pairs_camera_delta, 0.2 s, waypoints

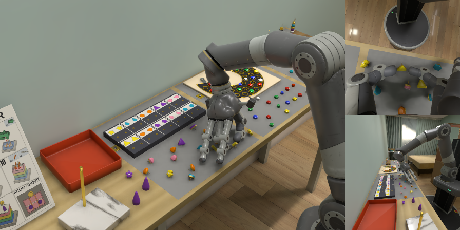R 190 94 1458, 23 93 30, -59 38 -71, 27, tips 0 -27 158, 30 125 157, 0 24 160, -30 125 156. Base. Camera 939, 5 -80 -59

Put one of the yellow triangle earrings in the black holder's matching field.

position x=+0 y=+1 z=+1 grip=-6 thumb thumb_x=+0 thumb_y=+5 thumb_z=+0 index index_x=+0 index_y=+0 index_z=+0 middle middle_x=+0 middle_y=-5 middle_z=+0 ring ring_x=+0 ring_y=+0 ring_z=+0 | base forward=+0 left=+0 turn_left=+0.0
